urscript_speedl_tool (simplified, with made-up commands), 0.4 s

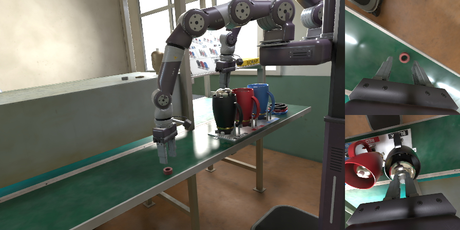R 238 191 1204, -10 99 13, -76 1 -65, 18. L -52 382 843, 1 100 0, -50 0 -87, 53. Base. Camera 1197, -2 25 97, 100 9 0

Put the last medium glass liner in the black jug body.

right: speedl(in_tool([0.011, 0.004, 0.043, 0.00, -0.01, 0.00]), a=5)
right: rq_move(220)
left: speedl(in_tool([0.000, 0.000, 0.000, 0.00, 0.00, 0.00]), a=5)
left: rq_move(110)
set_base([0.000, 0.000, 0.000])
